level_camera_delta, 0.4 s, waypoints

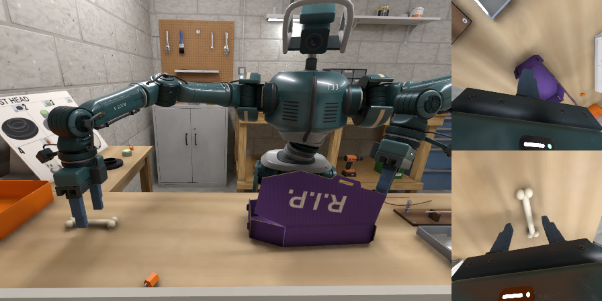R -303 302 452, 1 100 -1, -5 1 100, 60. L 345 249 451, -26 95 -16, -71 -30 -63, 0. Base. Camera 341, 0 31 95, 100 -2 0

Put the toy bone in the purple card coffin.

R497519505500505500500 L501502499514481509501 B500500500
